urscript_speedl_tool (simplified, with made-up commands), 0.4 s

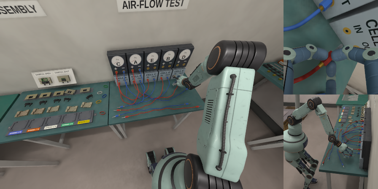R 325 632 614, -5 68 73, 84 -37 40, 10, tips 0 -14 133, 9 5 132, -13 8 133. Base. Head -10 54. Camera 693, 0 81 59, 100 0 0

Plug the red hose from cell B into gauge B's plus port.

speedl(in_tool([-0.068, -0.005, 0.084, 0.05, -0.09, 0.01]), a=5)
rq_move(255)
set_thumb([0.000, -0.001, 0.002])
set_index([0.000, 0.001, 0.000])
set_middle([-0.001, 0.000, 0.002])
set_base([0.000, 0.000, 0.000])
set_head([0.00, 0.00])
